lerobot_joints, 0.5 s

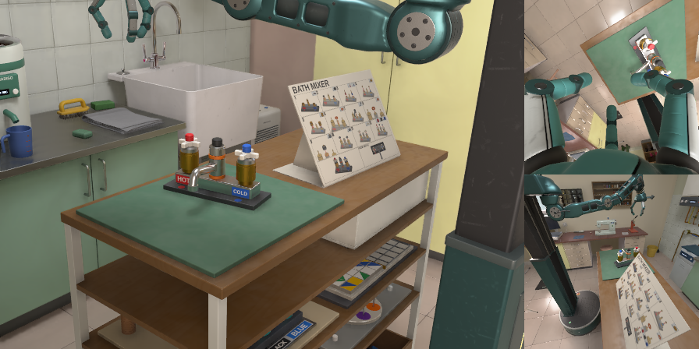R joints -14 90 38 16 -90 160, 687 188 399, 0 0 -100, -77 -64 0, 65, tips 0 -41 148, 35 20 147, -35 20 148. Torso joints 710. Base. Camera -417 900 568, 65 -68 -35, -71 -70 4
{"j1.pos": -14.4, "j2.pos": 89.8, "j3.pos": 37.6, "j4.pos": 16.0, "j5.pos": -90.2, "j6.pos": 160.2, "grip.pos": 44, "thumb_x.pos": 0.0, "thumb_y.pos": -40.7, "thumb_z.pos": 147.5, "index_x.pos": 34.9, "index_y.pos": 20.2, "index_z.pos": 147.4, "middle_x.pos": -35.2, "middle_y.pos": 20.3, "middle_z.pos": 147.7, "t1.pos": 710.1, "forward.pos": 0.0, "left.pos": 0.0, "turn_left.pos": 0.0}

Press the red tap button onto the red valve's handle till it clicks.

{"j1.pos": -11.1, "j2.pos": 70.2, "j3.pos": 67.1, "j4.pos": 25.6, "j5.pos": -103.1, "j6.pos": 153.4, "grip.pos": 28, "thumb_x.pos": 0.0, "thumb_y.pos": -28.1, "thumb_z.pos": 141.0, "index_x.pos": 23.5, "index_y.pos": 13.2, "index_z.pos": 141.8, "middle_x.pos": -23.8, "middle_y.pos": 13.4, "middle_z.pos": 142.1, "t1.pos": 710.2, "forward.pos": 0.0, "left.pos": 0.0, "turn_left.pos": 0.0}
